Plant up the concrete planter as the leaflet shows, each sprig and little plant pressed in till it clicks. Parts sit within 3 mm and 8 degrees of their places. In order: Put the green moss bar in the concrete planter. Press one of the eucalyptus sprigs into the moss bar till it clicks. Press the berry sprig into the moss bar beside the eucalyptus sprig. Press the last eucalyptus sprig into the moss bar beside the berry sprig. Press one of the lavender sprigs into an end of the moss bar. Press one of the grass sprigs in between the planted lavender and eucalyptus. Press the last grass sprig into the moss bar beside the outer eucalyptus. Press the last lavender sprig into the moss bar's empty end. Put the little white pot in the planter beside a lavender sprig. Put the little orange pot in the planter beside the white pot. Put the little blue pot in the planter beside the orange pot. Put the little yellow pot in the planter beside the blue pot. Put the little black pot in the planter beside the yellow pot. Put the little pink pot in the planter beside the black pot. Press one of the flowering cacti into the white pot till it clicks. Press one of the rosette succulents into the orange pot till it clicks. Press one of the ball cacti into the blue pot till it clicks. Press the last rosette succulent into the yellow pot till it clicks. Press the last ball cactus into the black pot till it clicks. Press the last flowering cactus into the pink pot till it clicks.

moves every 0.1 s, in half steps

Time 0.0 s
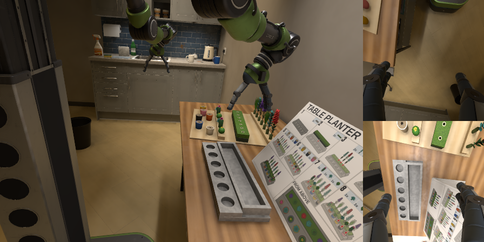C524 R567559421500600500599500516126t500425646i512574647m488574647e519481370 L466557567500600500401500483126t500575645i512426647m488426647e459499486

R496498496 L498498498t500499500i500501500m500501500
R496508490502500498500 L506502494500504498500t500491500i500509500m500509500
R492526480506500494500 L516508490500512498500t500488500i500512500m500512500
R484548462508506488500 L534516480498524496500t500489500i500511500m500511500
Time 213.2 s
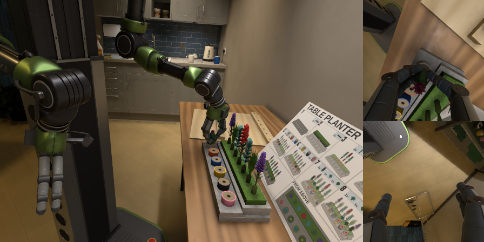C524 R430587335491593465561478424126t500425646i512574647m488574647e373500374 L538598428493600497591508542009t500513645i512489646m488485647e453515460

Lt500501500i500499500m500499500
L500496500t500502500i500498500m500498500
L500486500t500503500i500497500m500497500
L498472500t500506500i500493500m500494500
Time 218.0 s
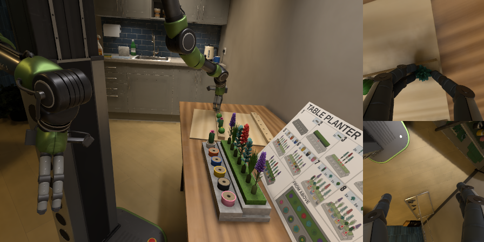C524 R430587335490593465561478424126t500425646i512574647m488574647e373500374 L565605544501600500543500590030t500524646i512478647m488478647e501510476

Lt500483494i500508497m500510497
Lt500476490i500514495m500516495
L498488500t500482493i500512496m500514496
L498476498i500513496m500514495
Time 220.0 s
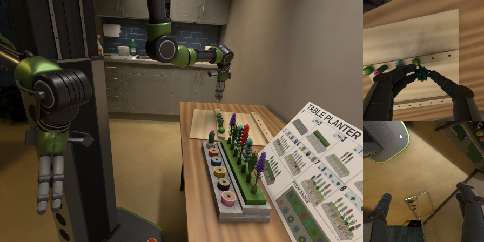C524 R430587335490593465561478424126t500425646i512574647m488574647e373500374 L560579520500600499538501592026t500521645i512478646m488478646e482517457

L467484358496496502500i500518493
L467490356
L467492356
L467494356496504500500
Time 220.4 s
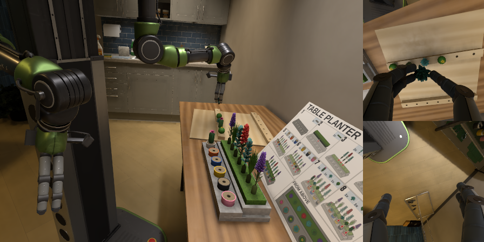C524 R430587335490593465561478424126t500425646i512574647m488574647e373500374 L555576494499600498537502593026t500521645i512478646m488478646e470518449

L467494356496506502500
L467494356496510502500
L467494356498512502500
L469494356498516500500
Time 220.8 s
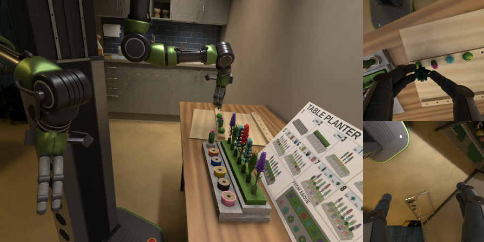C524 R430587335490593465561478424126t500425646i512574647m488574647e373500374 L550575470498600498542503591026t500521645i512478646m488478646e459517449

L469494358498518500500
L469496358498520500500
L467496356498522502500
L467502356498524502500
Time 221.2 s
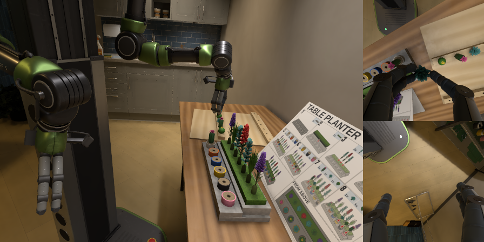C524 R430587335490593465561478424126t500425646i512574647m488574647e373500374 L545574447498600498552503586026t500521645i512478646m488478646e454516454

L469508356498526500500
L469520358496526500500
L471532362496526500500
L474554376498522502500
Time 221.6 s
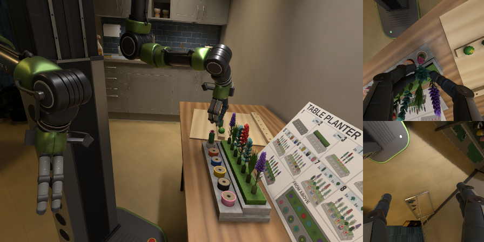C524 R430587335490593465561478424126t500425646i512574647m488574647e373500374 L541577425498600498563503577026t500521645i512478646m488478646e458516459

L478574396498518502500
L484578428
L490572460
L496548482
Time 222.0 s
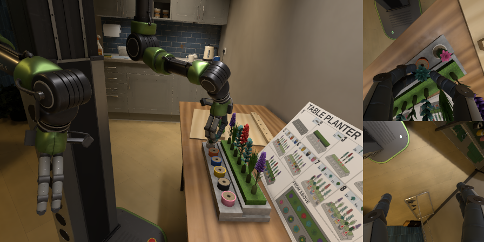C524 R430587335490593465561478424126t500425646i512574647m488574647e373500374 L538589413497600498568503573026t500521645i512478646m488478646e464517457

L498526494498502500500
hold
hold
hold
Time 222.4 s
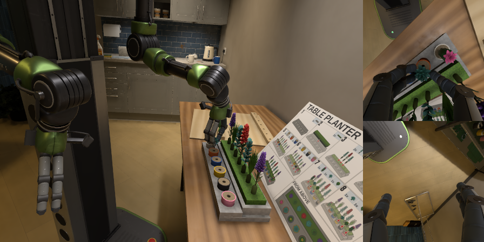C524 R430587335490593465561478424126t500425646i512574647m488574647e373500374 L538591413497600498568504573026t500521645i512478646m488478646e464517457

hold
hold
hold
L500500502
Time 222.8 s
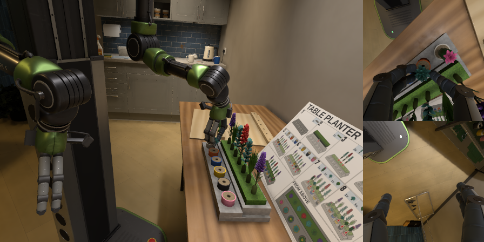C524 R430587335490593465561478424126t500425646i512574647m488574647e373500374 L538591413497600497568504573026t500521645i512478646m488478646e464517457

hold
hold
L500500500
hold
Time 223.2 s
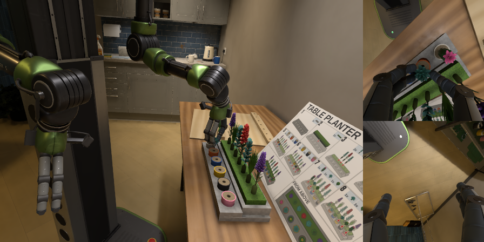C524 R430587335490593465561478424126t500425646i512574647m488574647e373500374 L538591413497600497568504573026t500521645i512478646m488478646e464517457

hold
L500502500
L500504500
L500508500
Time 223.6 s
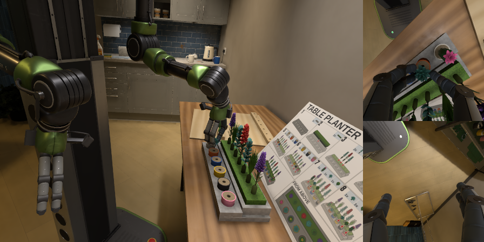C524 R430587335490593465561478424126t500425646i512574647m488574647e373500374 L538592413497600498568504573026t500521645i512478646m488478646e464517457

L500510498
L500510498
L500510498
L500510500
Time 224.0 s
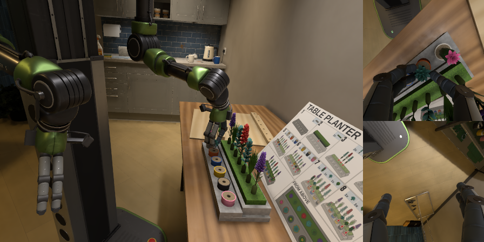C524 R430587335490593465561478424126t500425646i512574647m488574647e373500374 L538594413497600497568504573026t500521645i512478646m488478646e465517457

L500512500
L500514500t500479492i500519493
L500514500
L500514500
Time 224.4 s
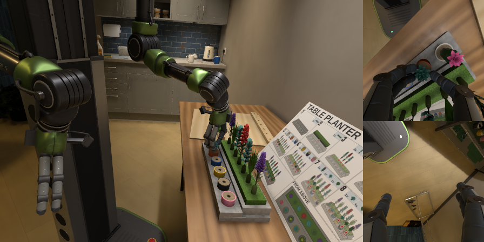C524 R430587335490593465561478424126t500425646i512574647m488574647e373500374 L538596413497600498568504573026t500521645i512478646m488478646e465517456

L500514502
L500514502
L500516502
L500516500
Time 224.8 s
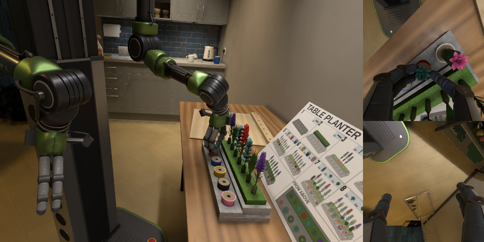C524 R430587335491593465561478424126t500425646i512574647m488574647e373500374 L539598413497600497568504573026t500521645i512478646m488478646e466518456

L498516500
L498520500
L498524500
L502500500
